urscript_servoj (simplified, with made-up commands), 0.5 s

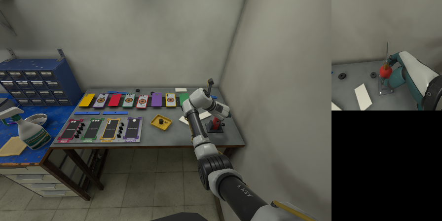R joints 39 7 61 -43 -95 130, 568 -436 134, 44 -33 -84, -61 -79 -1, 34, tips 14 22 124, 24 70 125, 6 72 125, -10 42 56, -22 42 51. Torso joints 375. Base. Head -13 42. Camera 85 -21 682, 71 -16 -69, -22 -98 0
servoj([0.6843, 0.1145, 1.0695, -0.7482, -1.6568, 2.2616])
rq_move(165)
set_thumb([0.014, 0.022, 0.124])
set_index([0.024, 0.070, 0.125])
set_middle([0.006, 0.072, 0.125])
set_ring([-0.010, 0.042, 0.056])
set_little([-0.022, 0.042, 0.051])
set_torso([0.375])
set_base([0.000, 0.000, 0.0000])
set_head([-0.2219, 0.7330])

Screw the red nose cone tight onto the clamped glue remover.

servoj([0.8554, 0.0943, 0.7654, -0.7621, -1.7694, 2.5393])
rq_move(160)
set_thumb([0.015, 0.020, 0.124])
set_index([0.024, 0.072, 0.125])
set_middle([0.006, 0.074, 0.125])
set_little([-0.021, 0.041, 0.052])
